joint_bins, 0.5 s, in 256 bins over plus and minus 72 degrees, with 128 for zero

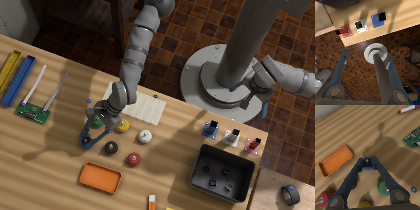R joints 76 10 -84 28 60 -54 -113, 883 -252 48, 67 -21 -71, -30 -95 0, 25. L joints 83 41 -78 113 131 -123 100, 472 158 150, 0 0 -100, -24 -97 0, 124. Camera 1110 132 1492, -31 -16 -94, -55 83 4

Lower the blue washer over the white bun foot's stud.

131 137 129 147 130 115 138 51 128 128 128 128 128 128 128 255
